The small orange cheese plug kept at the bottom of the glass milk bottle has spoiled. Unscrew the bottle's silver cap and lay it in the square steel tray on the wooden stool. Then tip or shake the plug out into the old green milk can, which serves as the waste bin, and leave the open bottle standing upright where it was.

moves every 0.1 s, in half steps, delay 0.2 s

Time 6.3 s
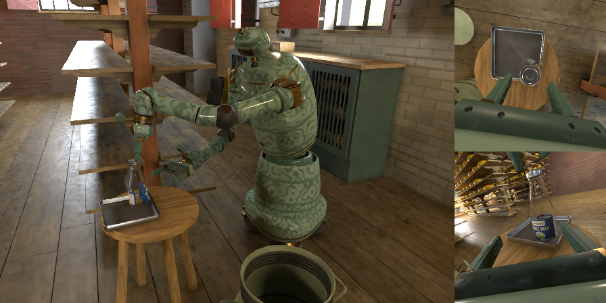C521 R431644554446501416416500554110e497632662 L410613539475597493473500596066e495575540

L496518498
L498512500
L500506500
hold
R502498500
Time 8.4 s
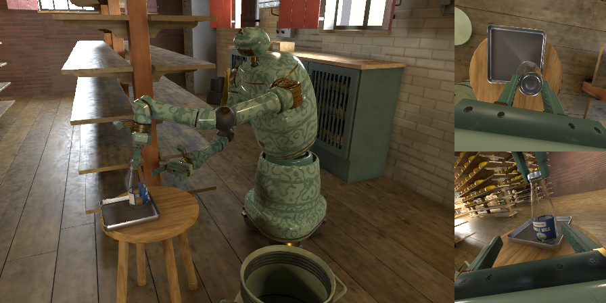C521 R431643554446500416416500554110e496632663 L409620539475597493473500596042e494578543

L502496500
R502496500
L502488500
L502478500
L502460500
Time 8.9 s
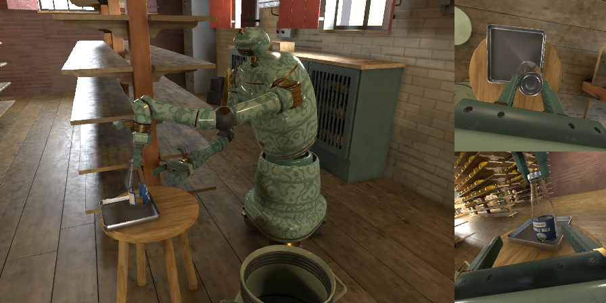C521 R431643554446500416416500554110e497632663 L409620539475597493473500596042e494577543

L500446502
L500438502
L502440502
L502454500
L502470500
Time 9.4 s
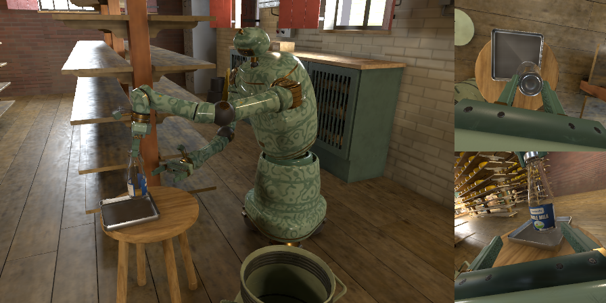C521 R431643554446500416416500554110e497632663 L409607539475597493473500596042e493571543

L502486500
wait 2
L502494502
hold
L508494505500504500500
L515494508500510500500
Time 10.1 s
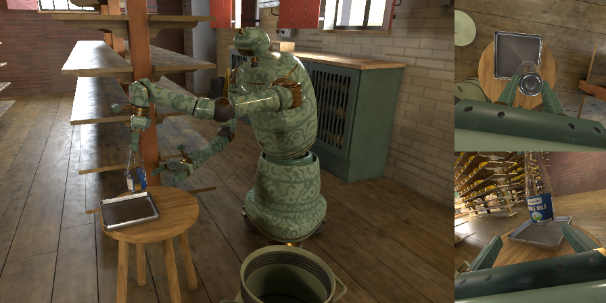C521 R431643554446500416416500554110e497632663 L409604539475597493473500596042e493570543

L529496513500520500500
L540496520500530500500
L552496526500538500500
L559496532500542500500
L558496540500544500500e538520460
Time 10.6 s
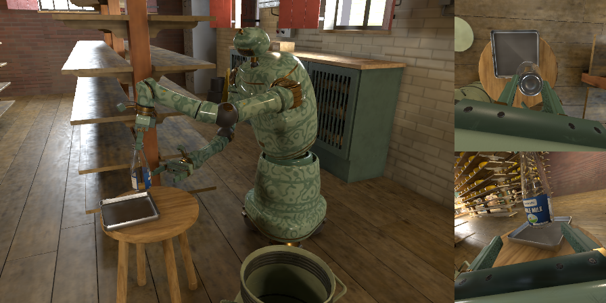C521 R431643554446500416416500554110e496632663 L415604542474597497489500599042e499576535

L553496548500544500500
L547496553502540498500
L539496552502534498500
L530494543500524500500
L523494535500516500500
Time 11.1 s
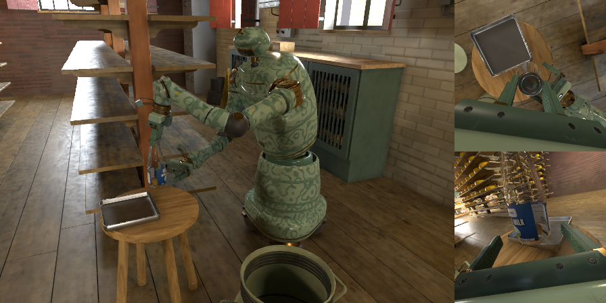C521 R431643554446500416416500554110e496632663 L429604553475597507526500596042e506580528

L514496522
R500498500500500500460 L509498513
R502498500500500500460 L505496507
R502498500500500500460
R502498500500500502460
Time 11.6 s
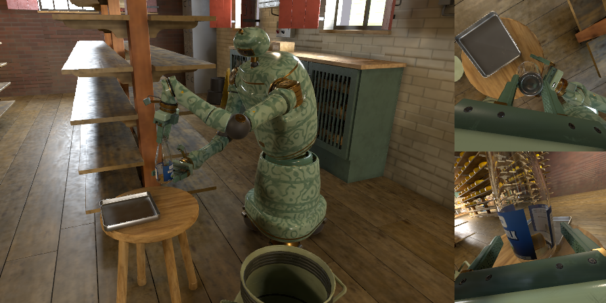C521 R431643554446500416416500554080e496632663 L433604560476597509536500593042e507581527

R500498500500500502490
R502498500500500500490
R502498500502500500490
hold
R502498500
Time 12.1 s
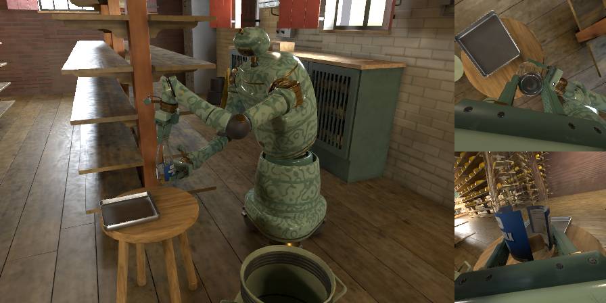C521 R431643554446500416416500554070e496632663 L433604560476597509536501593042e507581527

hold
hold
hold
L500498502500500500528
L500496502500502500500
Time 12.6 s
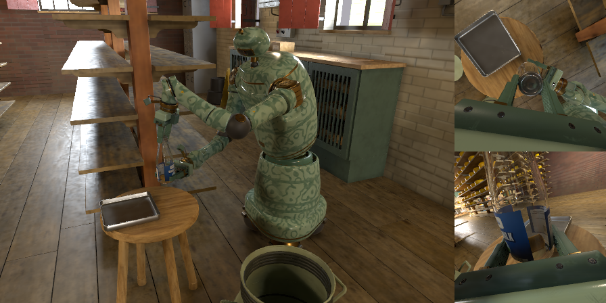C521 R431643554446500416416500554070e497632663 L433604560476597509536500593042e507580527

L502496500498506498500
L502496500495512491500
L502496502492518485500
L502494502488526481500
L502494500486532478500
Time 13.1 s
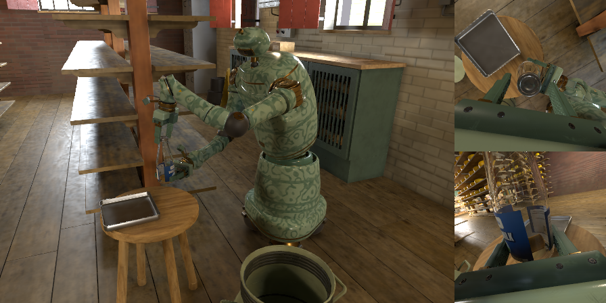C521 R431644554446501416416500554070e497632663 L433604560483598507543501590070e504578529

L502494500488532481500
L500496500492528485500
L502498502495522489500
L502498502496514496500
hold
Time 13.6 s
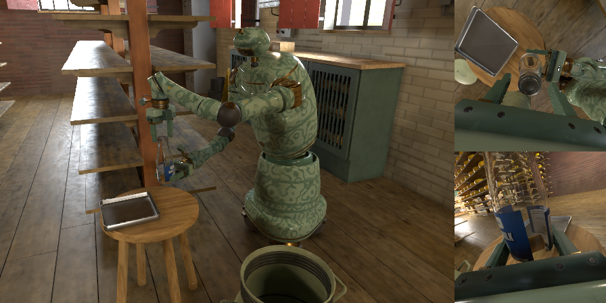C521 R431643554446501416416500554070e497632663 L433603560499600500565500576070e498571536

L502498500500502500500
hold
hold
L502498500500500500484
hold
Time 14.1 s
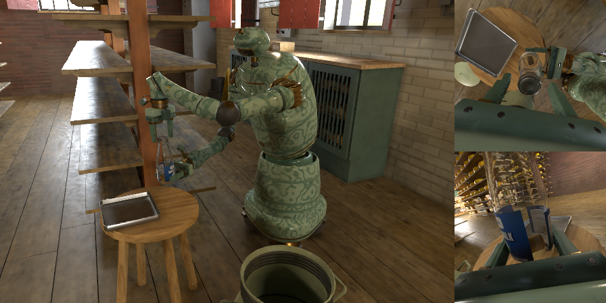C521 R431643554446501416416500554070e497632663 L433603560500600500567500574070e498571536

hold
hold
L502498500500500500460
L502498500500500500460
L502498500500500500490
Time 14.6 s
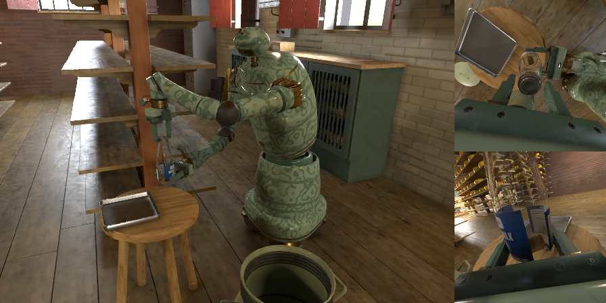C521 R431643554446501416416500554070e497632663 L433603560500600500568500574043e498571536

L502498500500500500490
L502498500500496500490
L502498500500476500500
L502496500500452500500
L502496502500422502500
L502496502500402502500
L502496502500394500500
